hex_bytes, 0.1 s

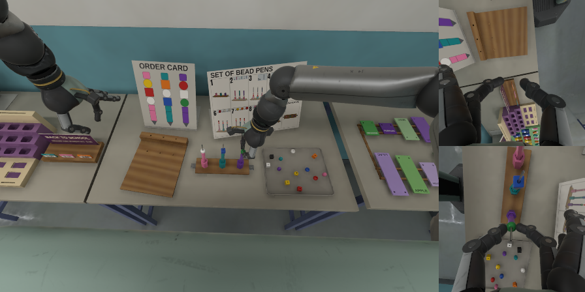R 93 616 355, -20 98 -2, -17 -2 98, 13, tips 0 -17 144, 23 90 138, 0 14 146, -23 91 138. L -362 430 336, 1 100 0, -33 0 -94, 27, tips 0 23 144, 23 -100 131, 0 -22 146, -23 -102 129. Base. Head 2 59. Camera 763, 0 86 52, 100 0 0

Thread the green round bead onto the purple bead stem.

800800800800800800E6F8007F2801800800800800814807800800800800800800800800800C89800800800800800800800800800800800800800800800800800
